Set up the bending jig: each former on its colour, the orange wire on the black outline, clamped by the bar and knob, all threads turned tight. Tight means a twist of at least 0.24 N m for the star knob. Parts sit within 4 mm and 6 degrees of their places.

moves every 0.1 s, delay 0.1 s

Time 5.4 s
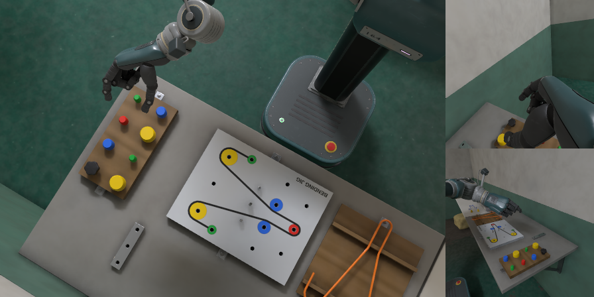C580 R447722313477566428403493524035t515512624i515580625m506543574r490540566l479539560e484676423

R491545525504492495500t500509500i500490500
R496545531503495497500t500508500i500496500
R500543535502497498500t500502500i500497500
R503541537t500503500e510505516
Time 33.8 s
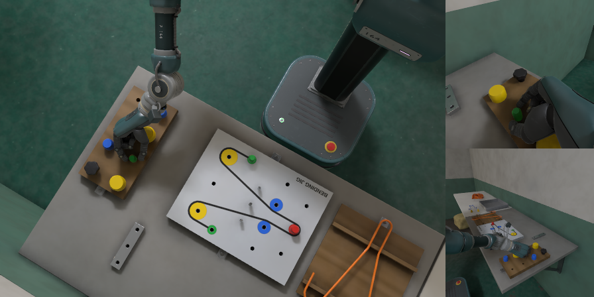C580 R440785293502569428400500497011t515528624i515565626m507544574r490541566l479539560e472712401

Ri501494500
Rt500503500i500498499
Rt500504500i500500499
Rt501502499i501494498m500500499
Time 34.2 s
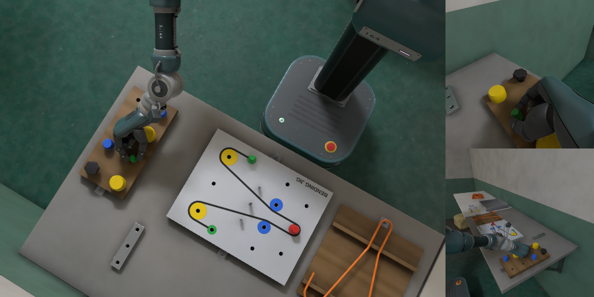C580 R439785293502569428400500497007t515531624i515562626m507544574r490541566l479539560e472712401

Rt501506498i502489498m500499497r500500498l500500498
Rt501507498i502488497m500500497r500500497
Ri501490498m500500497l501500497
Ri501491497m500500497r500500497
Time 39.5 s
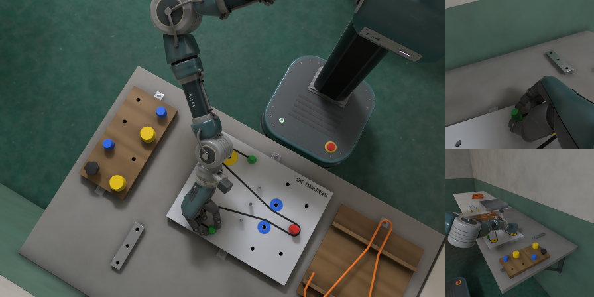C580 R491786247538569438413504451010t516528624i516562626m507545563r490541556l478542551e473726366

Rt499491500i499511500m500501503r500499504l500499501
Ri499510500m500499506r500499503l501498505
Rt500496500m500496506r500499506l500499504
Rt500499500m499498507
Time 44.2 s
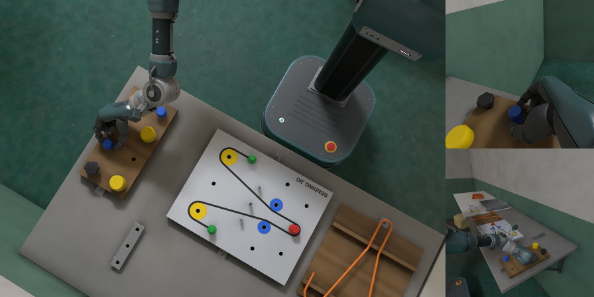C580 R424785303473569432407500537015t515525624i515568625m506544574r490540566l478539560e472714398

Rt500504500i500501500
Rt500504500
Rt500502499i500496499
Rt501505498i501491498m500500498r500501498l501501498
Rt500507498i501489498m500500497r500500497
Rt501508498i501492498m500500497r500500497l501500497
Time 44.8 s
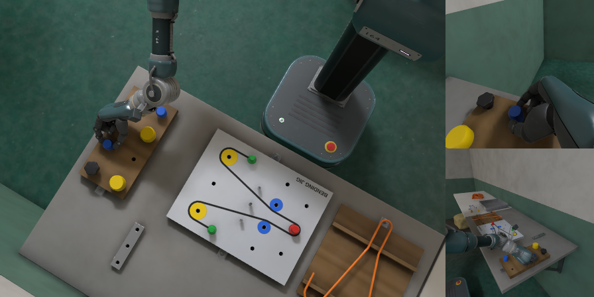C580 R424785303473569433407500537012t515528624i515566625m506544573r490540565l479540558e472714398

R502498500m500500497r500500497l501500497
Rm500500497r500500497
Rm500500497r500500497l500500498
Rm500500497r500500497l500500498
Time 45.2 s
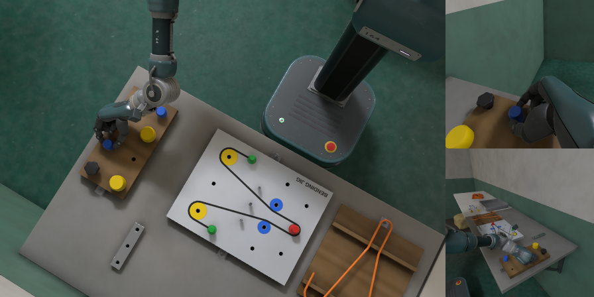C580 R424785303473569433407500537012t515528624i515566625m506544569r490540561l479540555e472714398

hold
Rm500500497r500501497l500501498
R501495500
R501487500m500500497l500501498
R505476498
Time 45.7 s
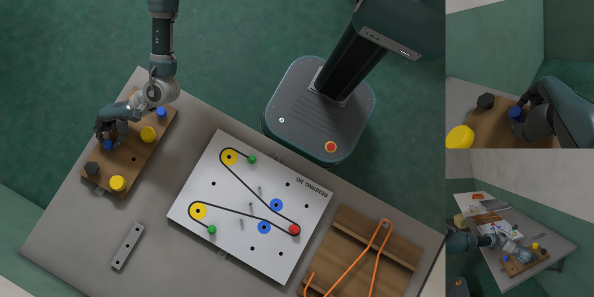C580 R424784303473569433407500537012t515528624i515566625m506544565r490541558l479541552e472713399

R511467495m500501498r500501499l500501499
R524470488
R539482480
R551493473r499501499
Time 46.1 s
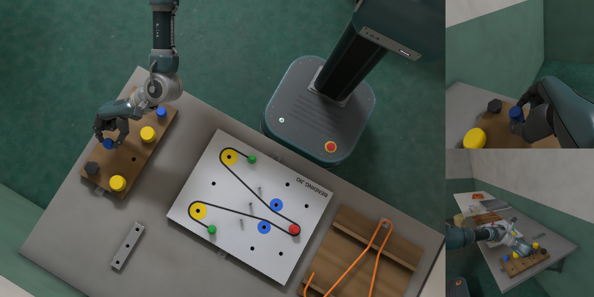C580 R430773300473569433407500537012t515528624i515566625m506545563r490541557l478542551e472712399

R554498471e496512474
R554498471
R554498471
R555498472499499500500
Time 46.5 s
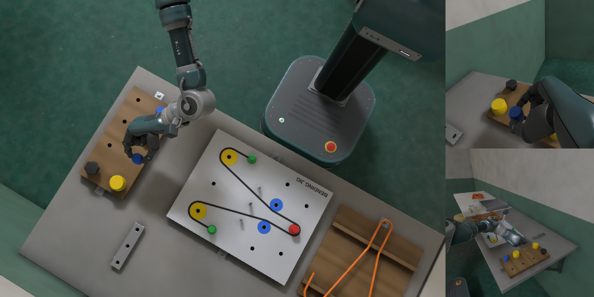C580 R451772289473569433407500537012t515528624i515566625m506545563r490542556l478542551e470718387

R555498472
R554499472e509530462
R554500471e516541462
R554501472e522545462
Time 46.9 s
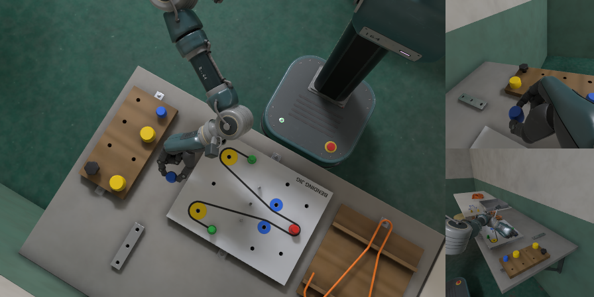C580 R473772278474568432407500536012t515528624i515566625m506545563r490542556l478542551e474730372

R554502473500500501500e527545462
R554502473e534545463
R555503472e541546464
R555503472e547545466
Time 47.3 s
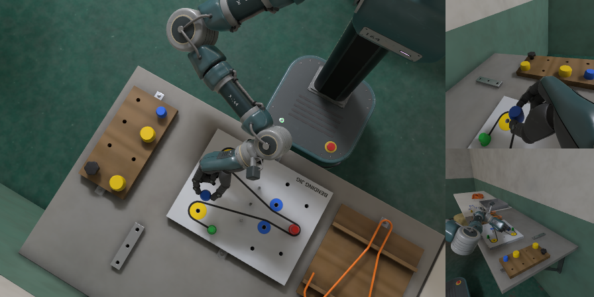C580 R494772267473568432407500536012t515528624i515566625m506545563r490542556l478542551e487748356

R555503472e552542468
R552503474e554537472
R549502476499499501500e555531477
R541506480e550525484
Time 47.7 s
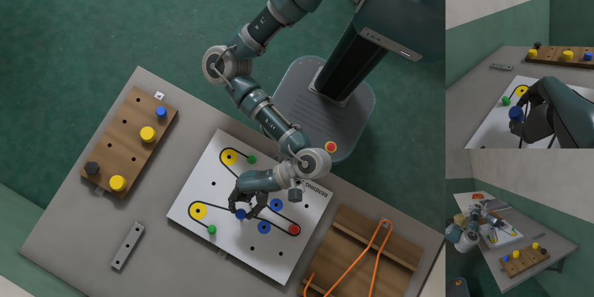C580 R517774255473568432407500536012t515528624i515566625m506545563r490542556l478542551e509763344

R531511485e538517490
R519515491e522510496
R509515497500500500500
R503512500
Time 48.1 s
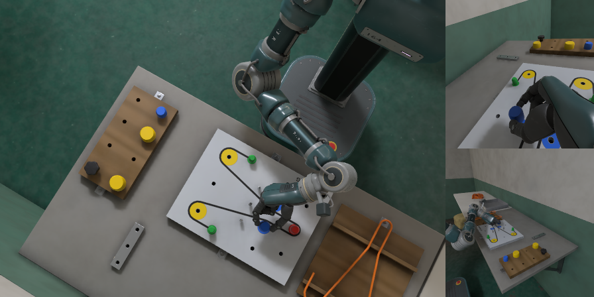C580 R526778250473568432407500536012t515528624i515566625m506545563r490542556l478542551e520769342

hold
hold
R501499500
hold
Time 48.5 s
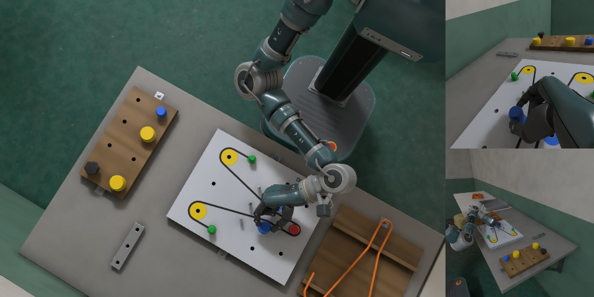C580 R526781250474568432407500536012t515528624i515566625m506545563r490542556l478542551e521769342

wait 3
R501500500
R501502500
R501504501
R501506501
R501506501
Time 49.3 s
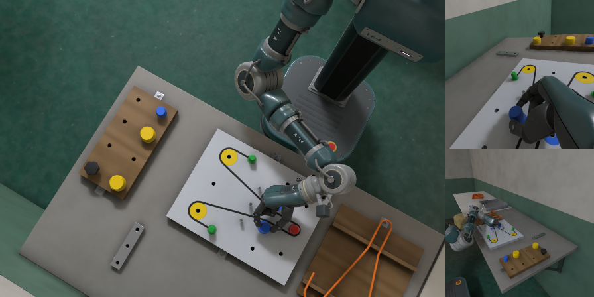C580 R526782250473568432407500536012t515528624i515566625m506545563r490542556l478542551e521769343

R501506500
R501505500
R501505501
R502503501
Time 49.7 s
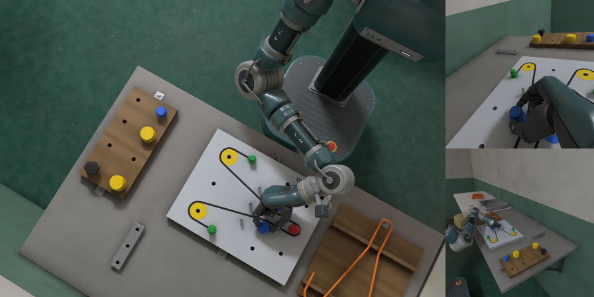C580 R526784250473568432407500536012t515528624i515566625m506545563r490542556l478542551e521770344

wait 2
R501501500t500504499i500495499r500501500
Rt500501500i500499500r500501500
Rt500499500i500501500r500499500
Rt500498500i500501500r500499500
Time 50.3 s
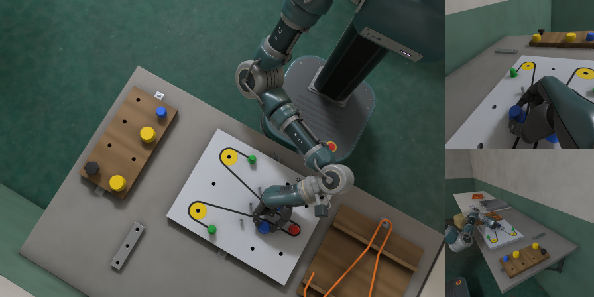C580 R526785250473568432407500536014t516527624i515568625m506545563r490542556l478542551e521770344

Rt500498500i500502500
Rt500497500i500502500
Rt500492500i500507500m500499503r500499502l500499501
Rt500490500i500509500m500499506r500499504l501497503
Rt499491500i500508500l501498505
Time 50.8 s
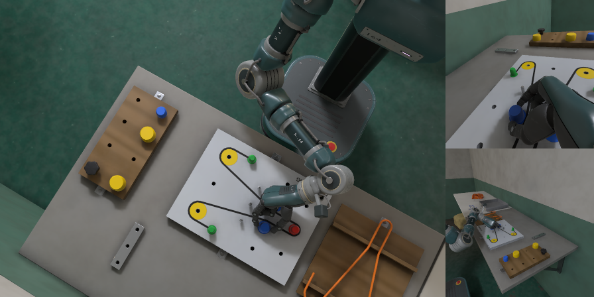C580 R526785250473568432407500536022t515521624i515573625m506544565r490541557l478541552e521770344

Rm500500506r500500506l500499503
Rm500500505l500500502
Rm500500505r500500504l500500502
hold
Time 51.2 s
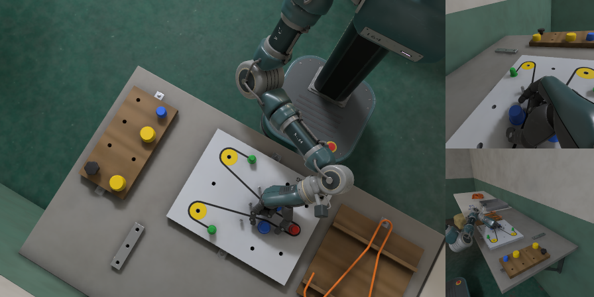C580 R526785250473568432407500536031t515515624i515579625m506544572r490540564l478539556e521770344

Rr500500502l501500502
R502497502l501500502
R503488505
R500479509500499499500l500500501
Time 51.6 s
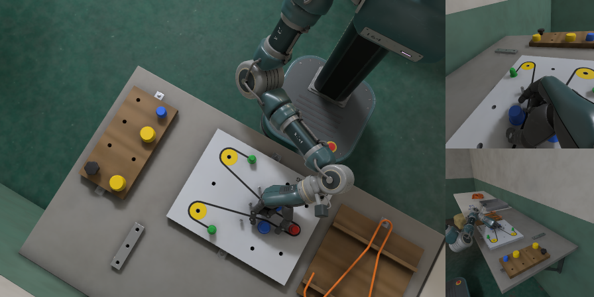C580 R526784251474568432407500536032t515514624i515579625m506544574r490540566l479539559e521770344

R490473514
R476475518499497499500e487503522
R460483520499495500500e484506536
R448492521500493501500
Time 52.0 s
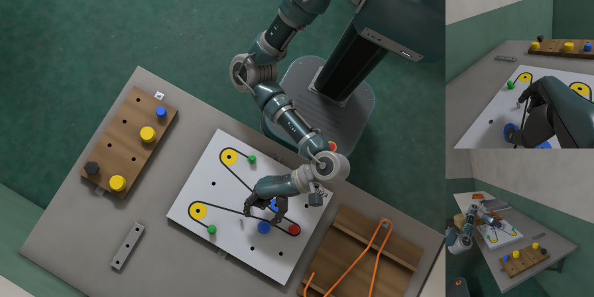C580 R517775257478568430405502532032t515514624i515579625m506544574r490540566l478539559e516771352

R442496520500493501500
R442496519500492501500
R443496519500492500500e462480544
R444496519499492500500e462475544
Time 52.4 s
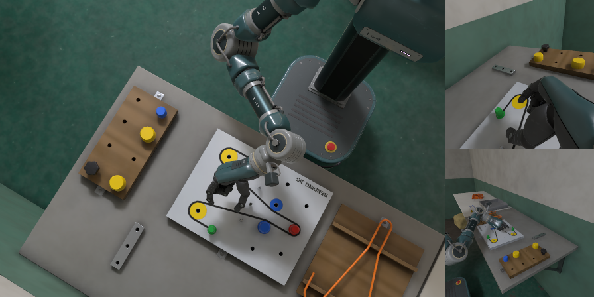C580 R494773265485568428402501521032t515514624i515579625m506544574r490540566l478539559e501766370

R443497519499493500500e466472543
R443498519500493500500e471470541
R443499519500493500500e474468539
R443500519500493500500e477467536
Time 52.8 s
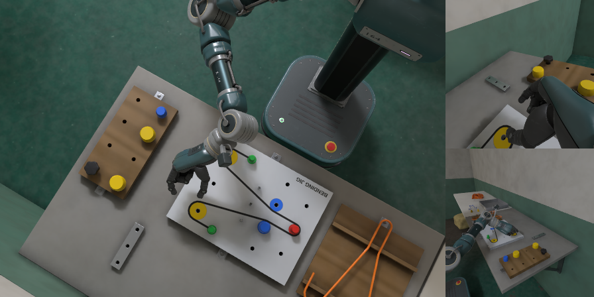C580 R470773272493568427401501511032t515514624i515579625m506544574r490540566l478539559e489754386

R443501519500493500500e480466533
R443500519500492501500
R445500519500493501500
R449500518499494500500
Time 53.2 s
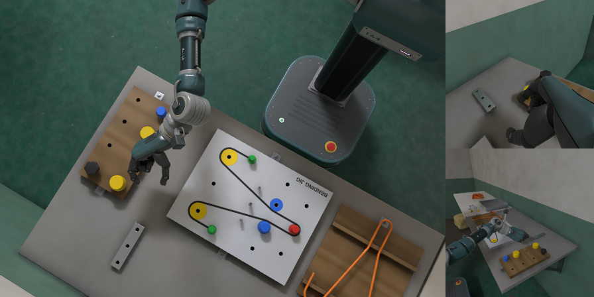C580 R447774279500568427400500500032t515514624i515579625m506544574r490540566l478539559e482741397

R456500515499495500500
R464499512500495500500
R473499509500496501500
R481499507
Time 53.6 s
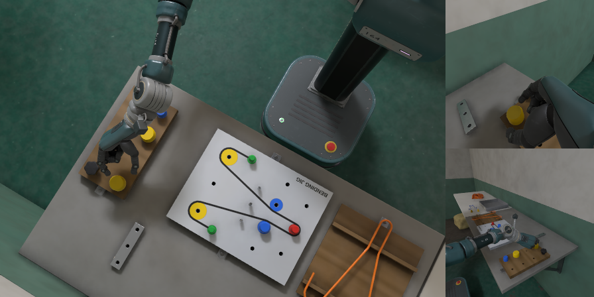C580 R432774283506567426400501493032t515514624i515579625m506544574r490540566l478539559e479734401

hold
R499499501500500500500
hold
hold
hold
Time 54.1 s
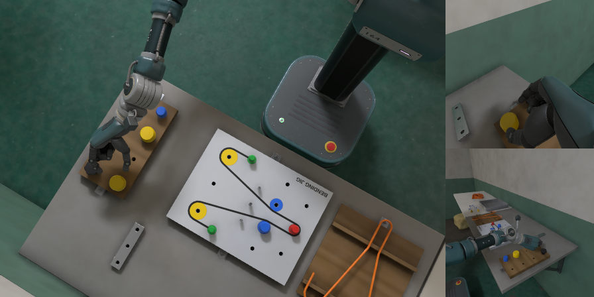C580 R429774284506567426400501493032t515514624i515579625m506544574r490540566l478539559e479733401

hold
hold
R502500501
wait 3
R502507495
R503515489e502512488
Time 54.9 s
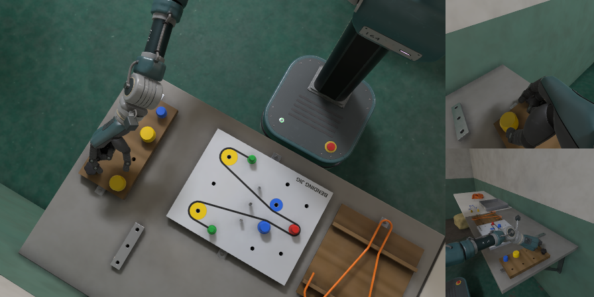C580 R429775284506567426400500493032t515514624i515579625m506544574r490540566l478539559e479734400

R504522486
R503520486
R503516490
R503511493
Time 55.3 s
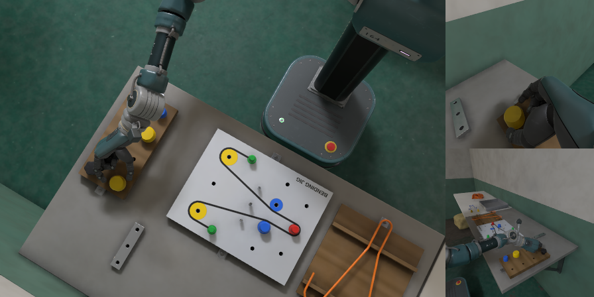C580 R430784278506567426400501492032t515514624i515579625m506544574r490540566l478539559e481741394

R502505497
hold
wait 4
R500499501
hold
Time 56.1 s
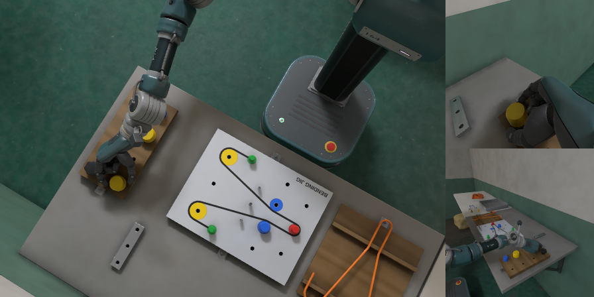C580 R430785277506567426400501493032t515514624i515579625m506544574r490540566l478539559e481742393

hold
hold
Rt500503500i500497500
R502498500t500505500i500495500
Ri500495500
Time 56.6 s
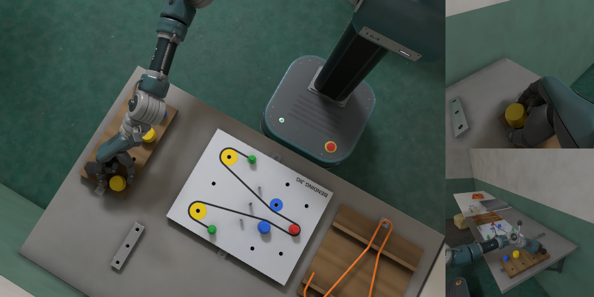C580 R430785277506567426400501493028t515517624i515576625m506544574r490540566l478539559e481742393

Rt500504500i500495500
Rt500503500i500495500
Rt500503500i501500500
Rt500503500i500501500
Ri500496499
Rt501506499i501491498m500500497r500500498l501500498
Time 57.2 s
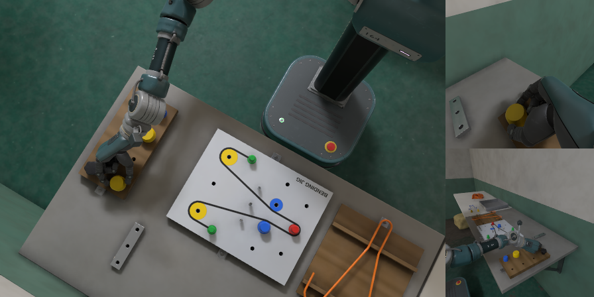C580 R430785277506567426400501493022t515521624i515573625m506544574r490540566l478539559e481742393

Rt501506499i501491499r500500497
Rt501507499m500500497r500500497l501501497
Rm500500497r500500497
Ri501492499m500500497r500500497l501500498
Rt501508499m500500497r500500497l500500498
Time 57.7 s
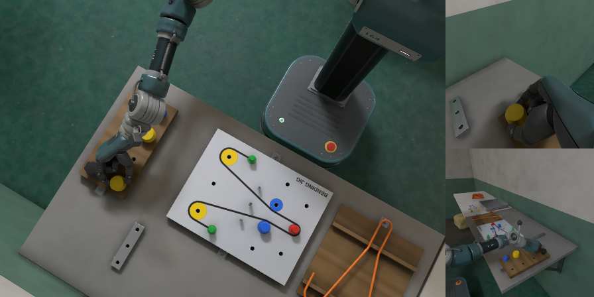C580 R430785277506567426400500493021t515521624i515572625m506544570r490540562l479540556e481742393

Rm500500497r500500497l500500498
Ri501491498m500500497l500500498
R501498500m500500497r500501497l500501498
R501491500t501508498m500500497l500501498
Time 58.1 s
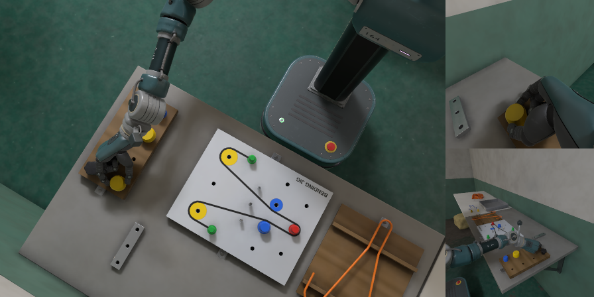C580 R430785277506567426400500493021t515521624i515572625m506544566r490540559l479540553e481742393

R503482500500500501500t501509498r500501498
R509470497t501510498i501490498m500501498r500501498l500501499
R518465495500499501500
R533472489500496500500t502510498r499501499e496492502
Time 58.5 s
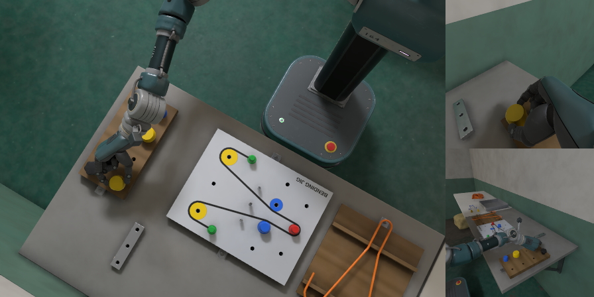C580 R432777277505567426400500493021t514521624i515571625m506545563r490542556l478541551e480739394

R547485484500494500500r499501499e500500498
R556495481500493500500e504508495
R557497480500493500500e506513492
R558501481500493500500e507515489
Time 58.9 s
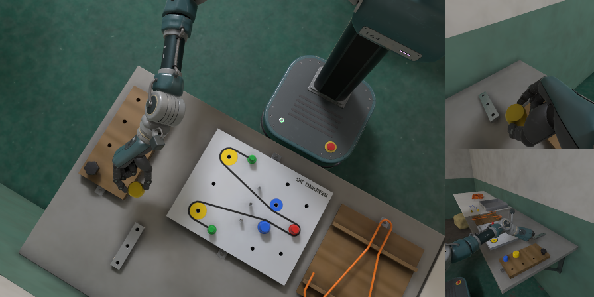C580 R451771271511568427401499485021t515521624i515571625m506545562r490543556l478542551e481741393

R556502481500493500500e508517487
R553504482500493500500e508517487
R548505484500494500500e509517486
R538509488499495500500e509515489
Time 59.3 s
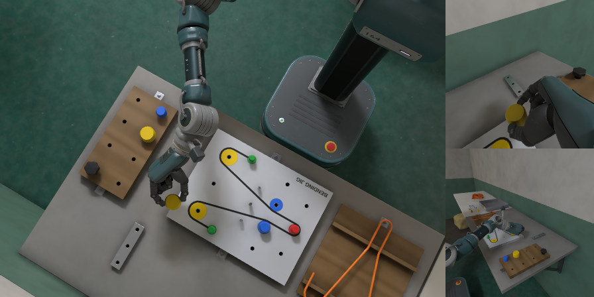C580 R472773263517568429403499476021t515521624i515571625m506545562r490543556l478542551e484748387

R528514491e509513492
R515517496500498500500e508510496
R506515499e506507499
R501508501e503503501
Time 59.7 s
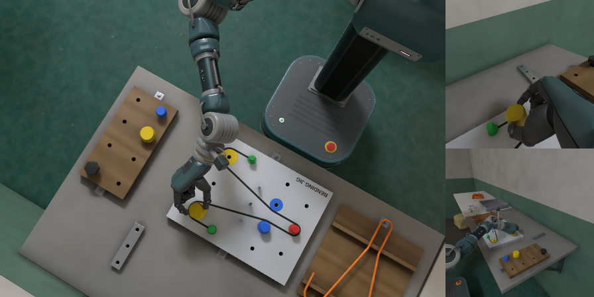C580 R482779260520568429404499472021t515521624i515571625m506545562r490543556l478542551e488753385

hold
hold
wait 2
R502499501499500499500
R502500501
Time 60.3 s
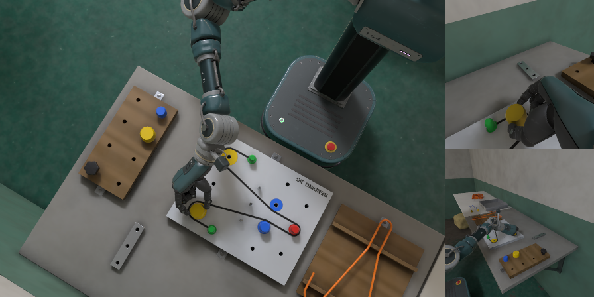C580 R482780260520567429404499472021t515521624i515571625m506545562r490543556l478542551e488753385

R502502501
R501503501
R501505501
R501505500
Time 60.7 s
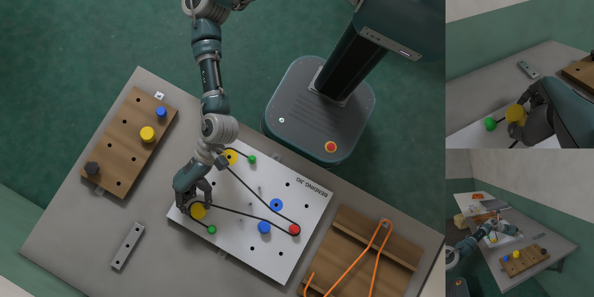C580 R482781260521567428404500472021t515521624i515571625m506545562r490543556l478542551e488754386

R502505500
R502505500
R501505501
R501505501
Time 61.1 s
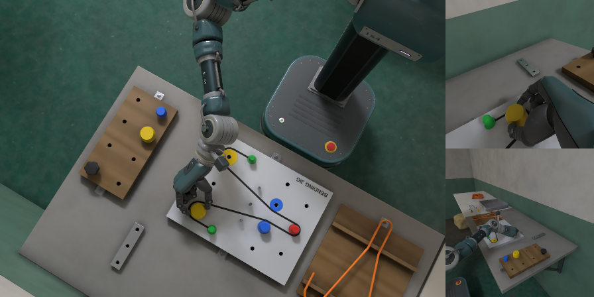C580 R482784260521567428404500472021t515521624i515571625m506545562r490543556l478542551e489755386

R501503501
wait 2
Rt500506499i500494499
Rt500501500i500499500
Rt500499500i500501500
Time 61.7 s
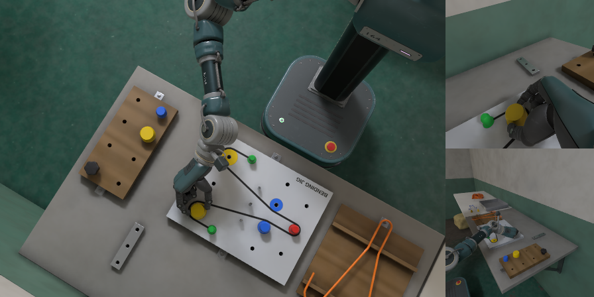C580 R482785260521566428404500472023t516521624i515572625m506545562r490543556l478542551e490755386

Rt500498500i500501500
Rt500498500i500502500
Rt500497500i500502500
Rt500495500i500505500m500499503r500499502l500499502
Rm500498507r500499503l500499503
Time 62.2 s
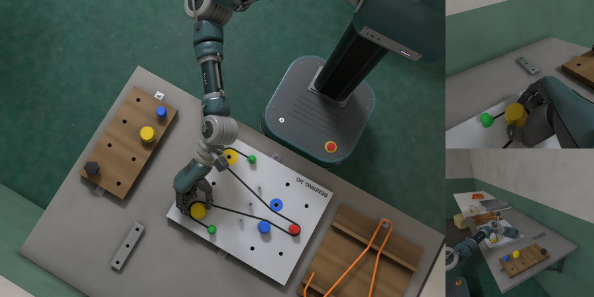C580 R482785260521567428404500472028t515517624i515576625m506545563r490542556l478541551e490755386

Rm500498507r500498507l501497504
Rm500500506l501499505
Ri500501500m500501505r500500504
Rr500501503l500501503
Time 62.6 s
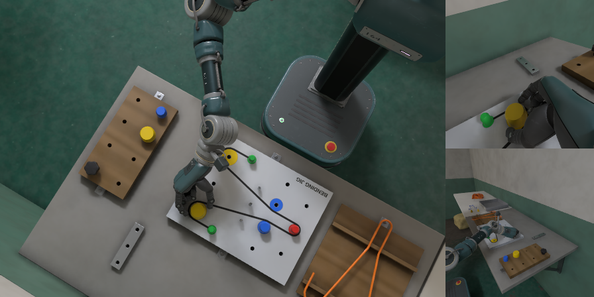C580 R482785260521567428404500472031t515515624i515579625m506544573r490541563l478540557e490755386

R501497501r500500502l500500502
R500489505m500500501r500500502
R497480511e490486510
R493473520500501500500r500500501l501500501e486479519
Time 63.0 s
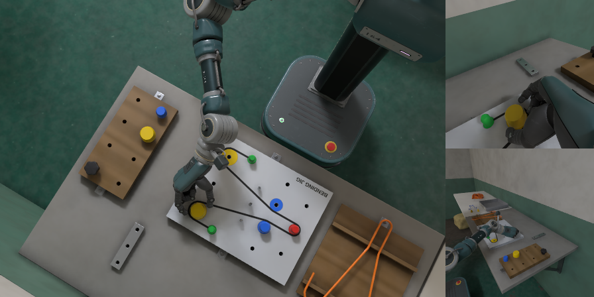C580 R481782262521567428404500472032t515515624i515579625m506544574r490541565l478539559e488753388

R487473530500503500500e485474527
R480481541501506500500e487470536
R475488547501508500500
R473493550502509500500
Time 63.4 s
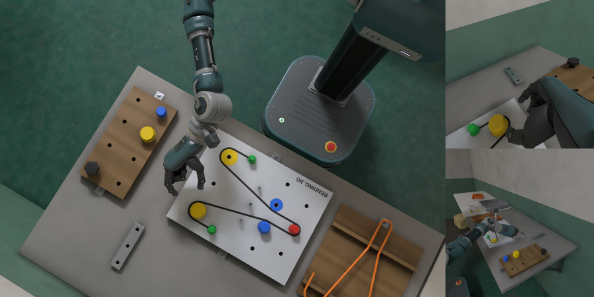C580 R473774277515567428402500479032t515515624i515579625m506544574r490541566l479539560e483741401

R473495550502509501500
R473497550502509501500
R473499549501508500500e493442531
R474501547502508500500e490432520
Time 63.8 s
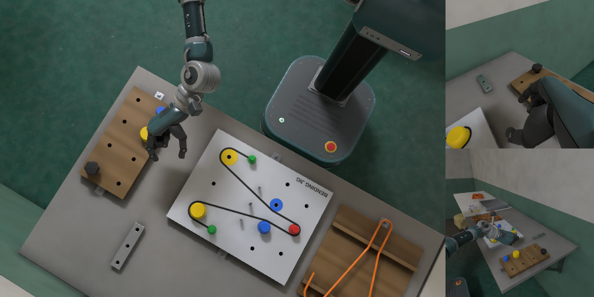C580 R461773298506569428400500492032t515515624i515579625m506544574r490541566l479539560e481723416

R476501543502507500500
R481501536502506500500
R485501530501505500500
R487501524501505500500e498464493
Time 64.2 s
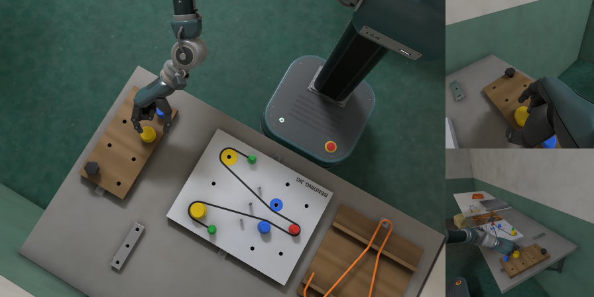C580 R452774313500570429400500500032t515515624i515579625m506544574r490541566l479539560e476694414

R490500519501504500500e502483501
Re502495503
R499499504
R501500500
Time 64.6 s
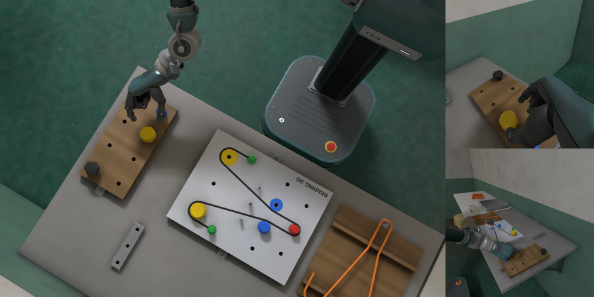C580 R449774318498571429400500504032t515515624i515579625m506544574r490541566l479539560e477689414

hold
hold
hold
R501507494
R500516489
